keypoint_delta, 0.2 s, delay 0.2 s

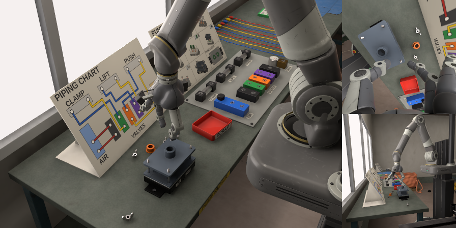R -14 740 919, -1 100 0, -47 -1 88, 45, tips 0 -35 176, 30 119 162, 0 33 178, -30 123 159. Camera 1671, 0 60 80, 100 0 0

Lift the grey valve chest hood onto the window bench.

R507507445524500519478501478t500501500i500506495m500499500r500502498
